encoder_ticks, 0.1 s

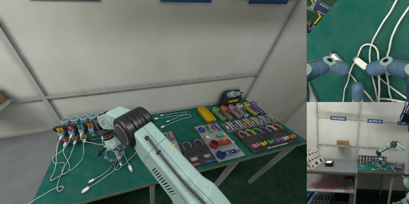R joints -18 56 65 2 82 9, 463 179 41, -50 -8 -86, 86 12 -50, 28, tips 0 -22 132, 19 11 132, -20 11 132. Torso joints 266. Base. Camera 50 169 731, 71 -38 -59, -47 -88 0
1845,2681,2784,2072,2976,2153,28,0,-22,132,19,11,132,-20,11,132,266,0,0,2048

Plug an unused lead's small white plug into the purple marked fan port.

1839,2678,2838,2062,2924,2145,29,0,-22,132,19,11,132,-20,11,133,266,0,0,2048
